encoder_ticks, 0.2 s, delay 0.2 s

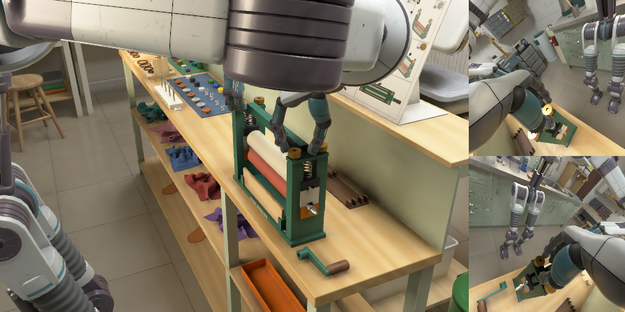R joints 100 58 -105 105 125 -75 -95, 520 -242 235, 0 0 -100, -66 75 1, 34, tips 22 32 153, 34 87 155, 9 85 154. L joints 85 45 -87 110 110 -68 -62, 502 48 236, 0 0 -100, 51 86 0, 31, tips 21 -32 153, 33 -84 155, 9 -84 155. Torso joints 559. Base. Camera 77 -1002 672, 32 82 -47, 92 -38 -4
3180,2713,850,3237,3470,1191,968,34,22,32,153,34,87,155,9,85,154,3009,2558,1063,3305,3303,1280,1338,31,21,-32,153,33,-84,155,9,-84,155,559,0,0,2048

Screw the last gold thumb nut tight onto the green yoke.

3174,2726,849,3266,3457,1175,946,30,22,35,152,34,83,154,9,83,154,3008,2596,1049,3348,3241,1376,1489,19,21,-37,153,33,-76,155,9,-77,155,560,0,0,2048
